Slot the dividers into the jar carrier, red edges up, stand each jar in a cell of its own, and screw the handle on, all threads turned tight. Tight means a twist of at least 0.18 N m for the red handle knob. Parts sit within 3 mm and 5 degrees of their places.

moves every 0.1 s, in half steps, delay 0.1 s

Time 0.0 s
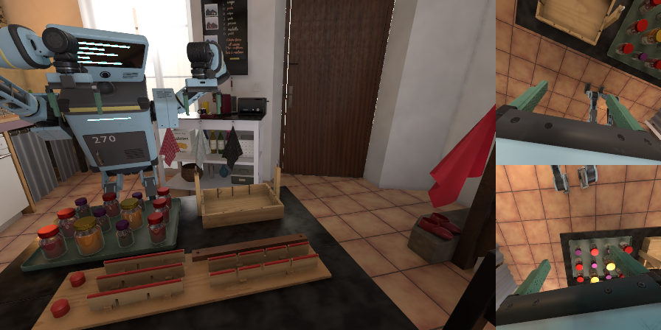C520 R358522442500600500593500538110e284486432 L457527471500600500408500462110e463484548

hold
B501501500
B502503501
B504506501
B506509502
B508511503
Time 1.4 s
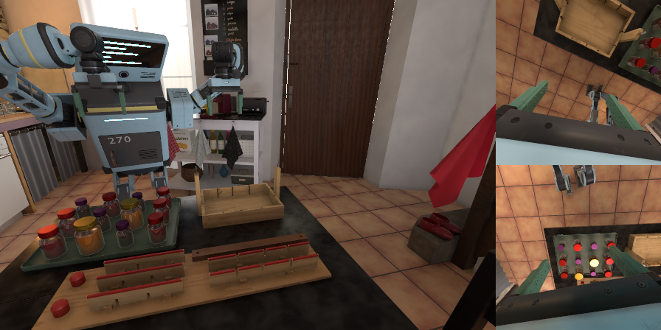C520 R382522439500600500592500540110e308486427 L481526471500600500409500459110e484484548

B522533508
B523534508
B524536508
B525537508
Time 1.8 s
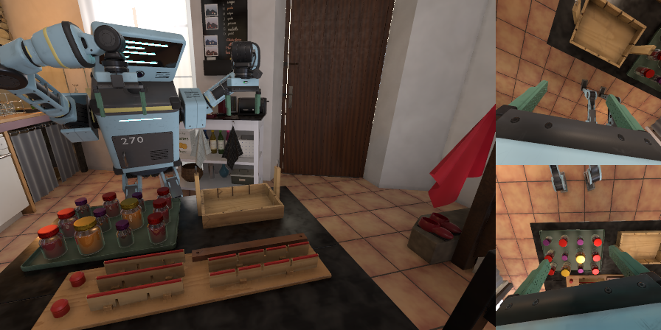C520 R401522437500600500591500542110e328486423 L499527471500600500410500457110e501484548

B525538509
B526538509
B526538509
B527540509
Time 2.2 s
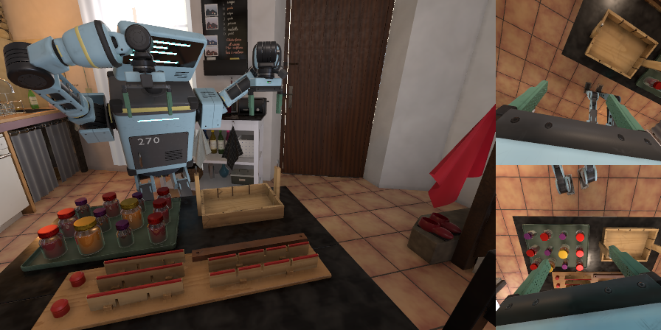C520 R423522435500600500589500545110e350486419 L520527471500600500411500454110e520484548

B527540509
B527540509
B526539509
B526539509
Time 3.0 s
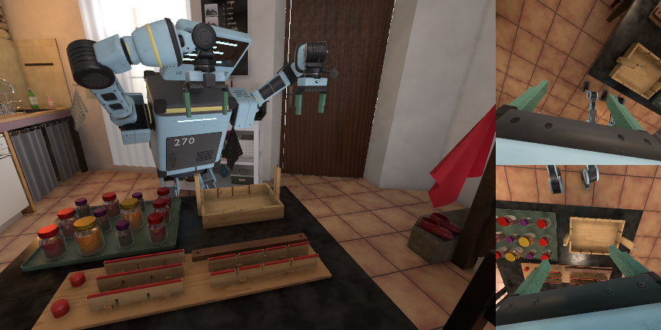C520 R470523433500600500587500550110e398486413 L565527474500600500414500450110e560484551

B523533508
B521531507
B520530506
B519528506
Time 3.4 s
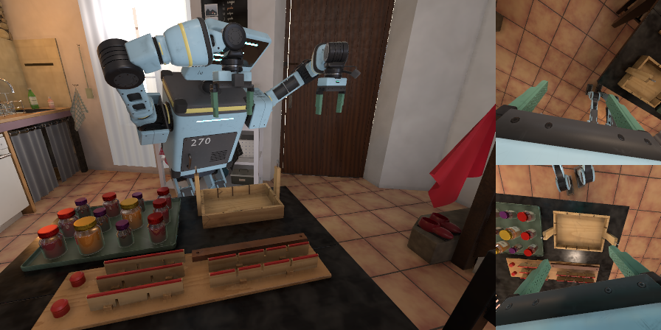C520 R490523432500600500586500552110e418486411 L584527476500600500415500448110e578484553

B517525506
B515523506
B514521505
B512518504
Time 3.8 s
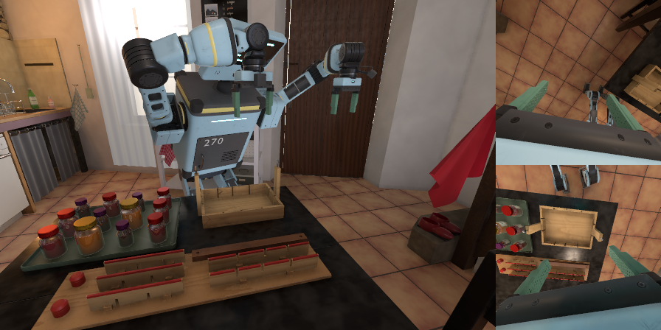C520 R505523433500600500585500553110e434486410 L598527478500600500416500446110e591484555

B511515503
B509513503
B507510503
B504507502
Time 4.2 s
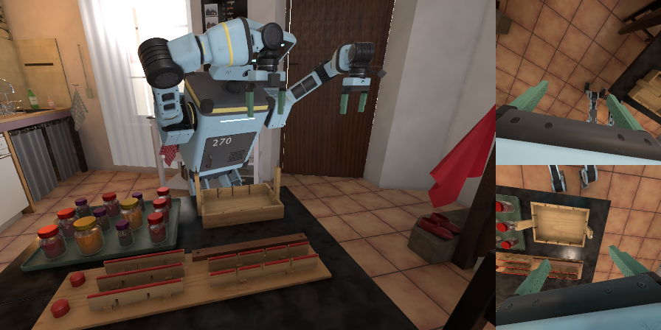C520 R515522433500600500584500554110e444486409 L607527479500600500416500445110e599484556

B503504501
hold
hold
hold
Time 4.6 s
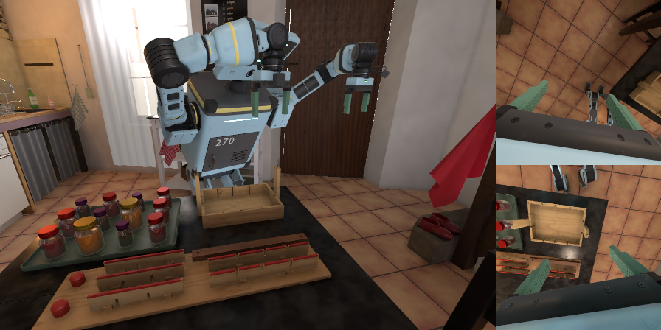C520 R518522433500600500584500555110e447486409 L610527480500600500417500445110e601484556

hold
hold
hold
hold
R496516481500512500460
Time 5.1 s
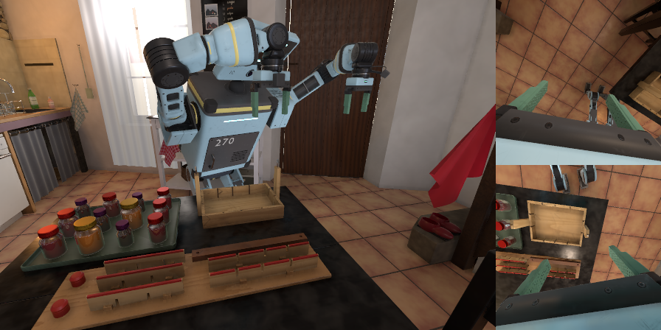C520 R518522433500600500584500554110e447486409 L610527480500600500417500445110e601484556

R495534457500528500460
R491556431500544500460
R488570413500556500460
R487578404500562500460e470532477
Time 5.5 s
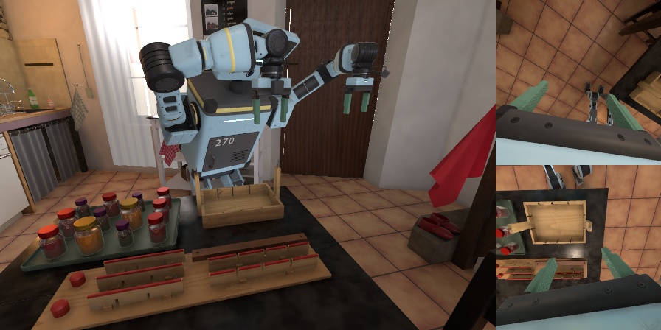C520 R517529424500600500593500537077e444490406 L610527480500600500417500445110e601484556

R489578403498564501463
R488580401498564501500
R488580401497564499500
R487580400497564499500
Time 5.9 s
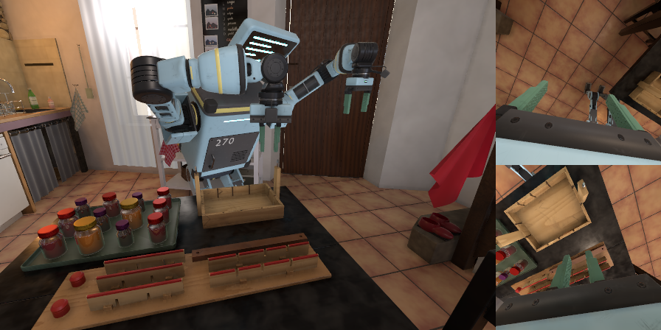C520 R515547403500600500599500490026e438498401 L610527480500600500417500445110e601484556

R486580403500564500500
R487580404500564500500
R489578403497562499500e510538490
R488580401497564499500e517536493
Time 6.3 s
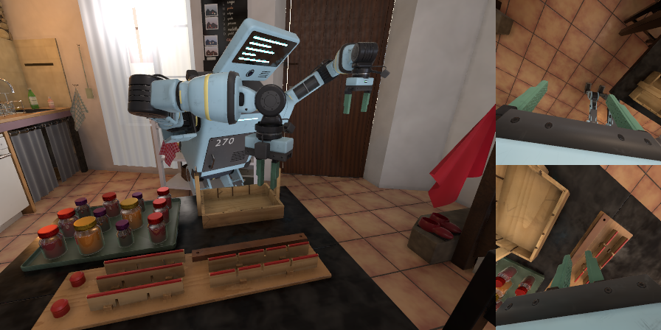C520 R512564382500600501583501444026e437508397 L610527480500600500417500445110e601484556

R487578404497564499500
R488576406497562499500
R491572409499558498500
R493558430499546498500
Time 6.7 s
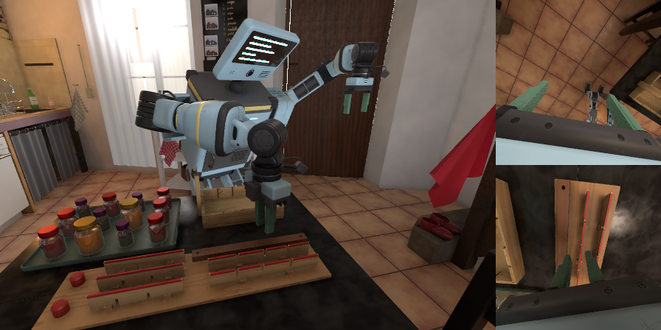C520 R510582360499600500547501412026e443517396 L610527480500600500417500445110e601484556

R497538453497532499500
R501518477497516499500
hold
hold
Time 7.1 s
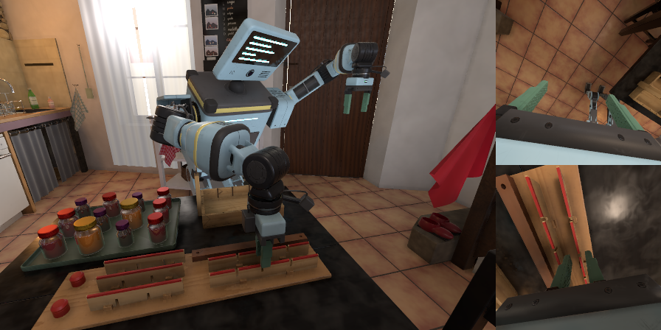C520 R509591349500600500523500403026e450525397 L610527480500600500417500445110e601484556

R500498500
hold
hold
R508518502
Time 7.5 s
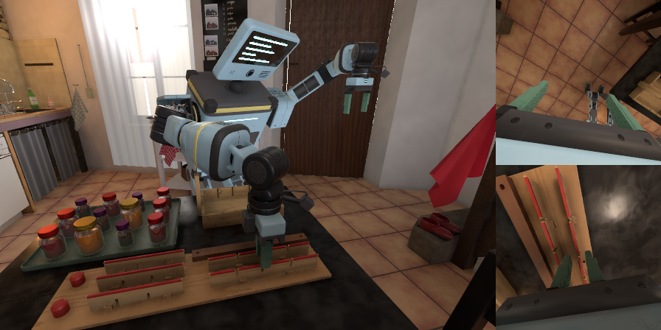C520 R509591349500600500523500403026e450525397 L610527480500600500417500445110e601484556

R513536501500502500500
R511544502
R503538501500500500474
R500526500
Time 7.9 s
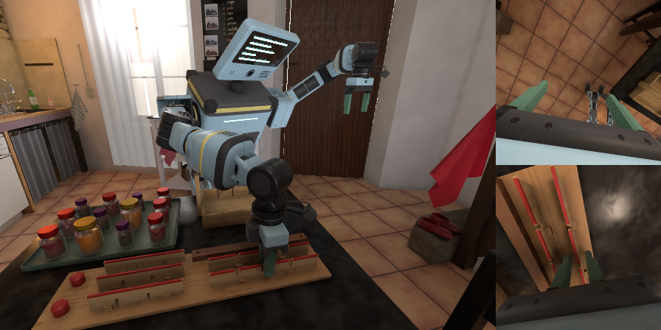C520 R511598349500600500522500402026e452529398 L610527480500600500417500445110e601484556

hold
hold
R500496500
R500476500
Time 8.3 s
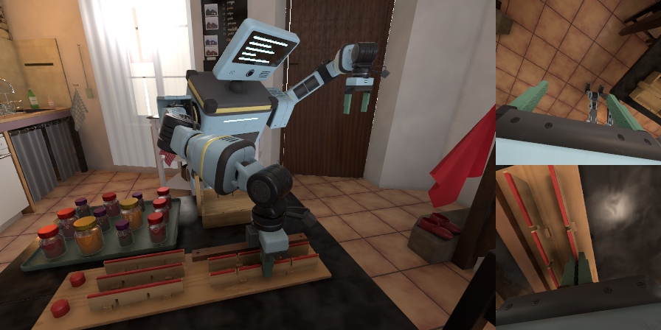C520 R511600349500600500522500403003e453531398 L610527480500600500417500445110e601484556

R498454504
R494438526
R488436552
R482458576
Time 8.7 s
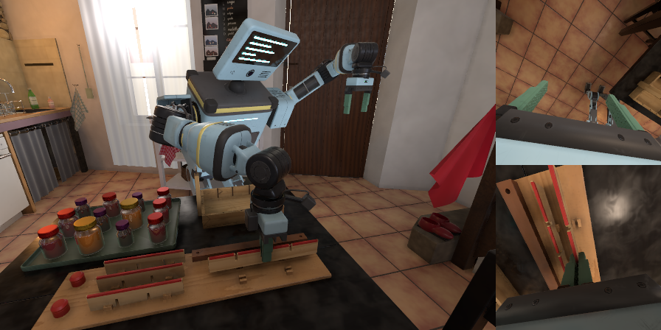C520 R510590353500600500522500403003e449525397 L610527480500600500417500445110e601484556

R479486590501502502500e435462494 Le500500500
R477500601e443466498
R475500612
R473500619501500502500
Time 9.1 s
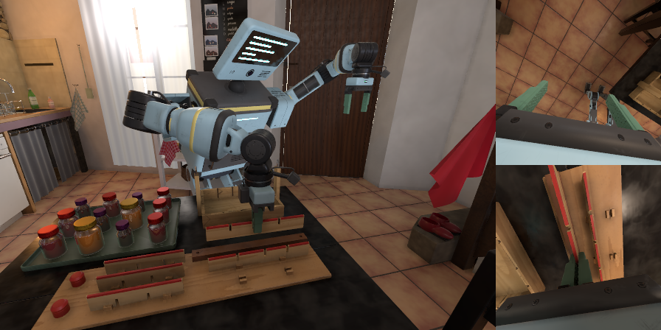C520 R505586373499600499522499402003e435516395 L610526480500600500417500445110e601484556

R472500621
R474498620
R474500620502500503500e483484504
R474500620e493482505
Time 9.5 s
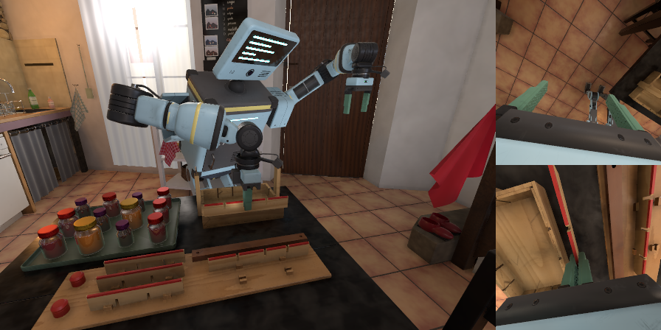C520 R499585399499600499522499402003e425512396 L610527480500600500417500445110e601484556

R474500620e503482505
R475498622e513480505
R475498619501500502500e525482505
R481504599e531490503
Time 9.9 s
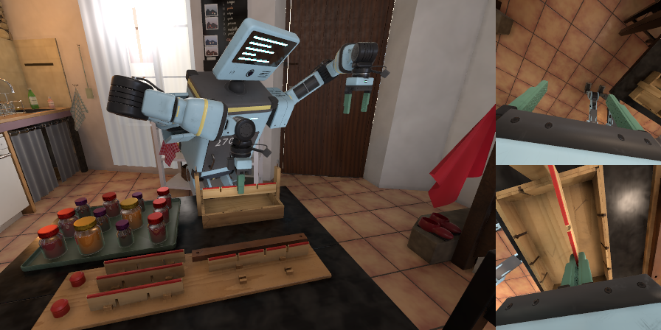C520 R492585425498600499522499402003e426507397 L610526480500600500417500445110e601484556

R488518564e530500501
R494520533e518510497
R496510512e506508498
Re500500500
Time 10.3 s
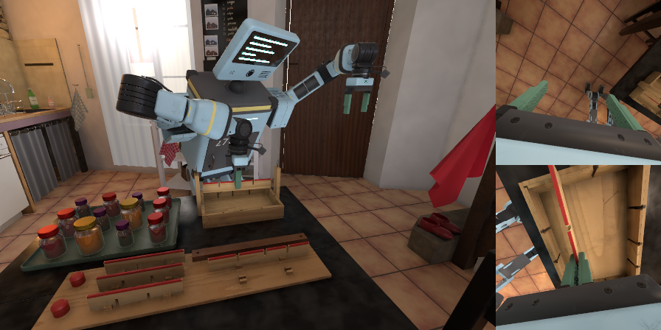C520 R490588437497600499522500402003e431507397 L610527480500600501417500445110e601484556

hold
hold
R498500501
R495498503
R497500502
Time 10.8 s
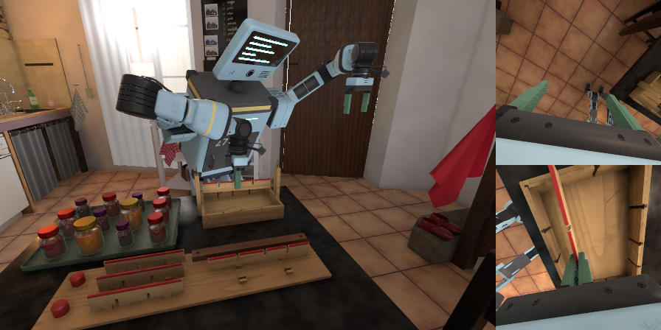C520 R489588438497600499522500402003e431507397 L610527480500600500417500445110e601484556

R498506501
R500514500
R500516500
R503510501
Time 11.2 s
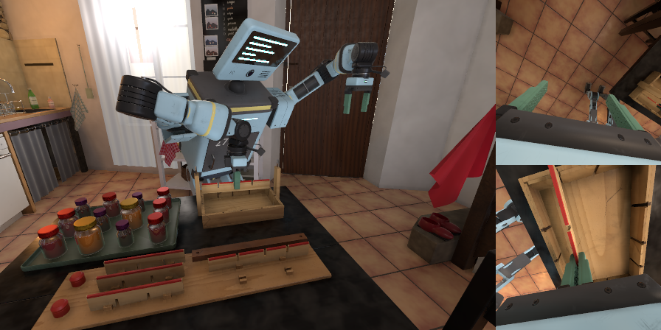C520 R489589438497600499522500402003e431508397 L610527480500600500417500445110e601484556

R506504501
R503504501501500497500
R500508500501500494500
R498512501501500494500
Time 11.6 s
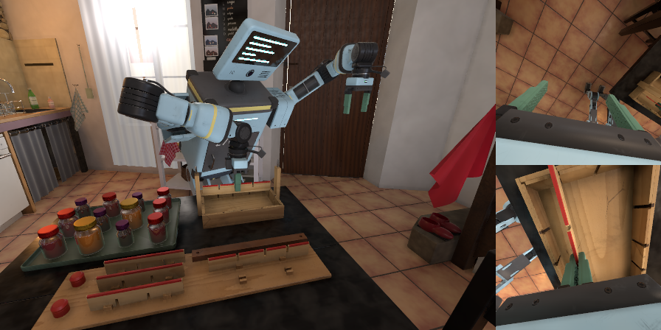C520 R489591438498600500522500402003e432509397 L610527480500600500417500445110e601484556

R497514499
R499520498
R500528500
R500530500
